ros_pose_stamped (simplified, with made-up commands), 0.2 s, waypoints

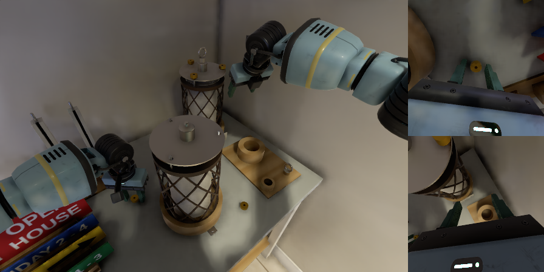R 735 -267 1036, 50 -1 -87, 10 -99 7, 68. L 566 123 796, -1 0 -100, 29 96 -1, 42. Base. Head -12 41. Camera 179 -18 1356, 74 -16 -66, -21 -98 0
right_pose: {position: {x: 0.7347, y: -0.2674, z: 1.0364}, orientation: {x: 0.965, y: 0.057, z: 0.256, w: 0.022}}
right_gripper: {position: 0.0682}
left_pose: {position: {x: 0.5655, y: 0.1234, z: 0.7963}, orientation: {x: -0.147, y: -0.989, z: 0.003, w: 0.003}}
left_gripper: {position: 0.0418}
base: {forward: 0.0000, left: 0.0000, turn_left: 0.000}
head: {pan: -0.216, tilt: 0.717}

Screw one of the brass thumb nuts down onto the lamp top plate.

right_pose: {position: {x: 0.7347, y: -0.2673, z: 1.0364}, orientation: {x: 0.965, y: 0.057, z: 0.256, w: 0.022}}
left_pose: {position: {x: 0.5656, y: 0.1236, z: 0.7965}, orientation: {x: -0.146, y: -0.989, z: 0.003, w: 0.003}}
left_gripper: {position: 0.0138}
base: {forward: 0.0000, left: -0.0001, turn_left: 0.000}
